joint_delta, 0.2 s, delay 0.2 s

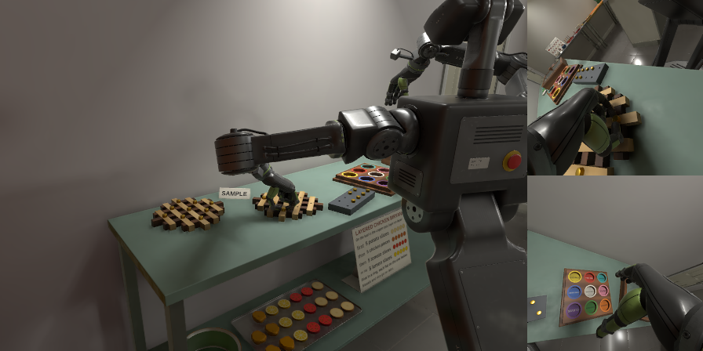R joints 117 36 -84 109 -98 93 -108, 461 -105 328, 1 0 -100, 100 0 1, 96, tips 15 -12 123, 21 106 124, 4 106 125, -13 107 122, -28 104 102. L joints 25 83 -42 104 121 -69 -90, 326 350 16, 2 -4 -100, 10 99 -4, 2, tips 17 -34 105, 18 -58 107, 7 -45 62, -10 -43 56, -22 -42 51. Torso joints 415. Base. Camera -663 638 484, 92 -21 -32, -22 -98 0

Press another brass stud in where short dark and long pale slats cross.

R501500501500501501500500t500500500 L499506501509502501504502t500502500i500498500m500500500r500500500l500500500 B500500500
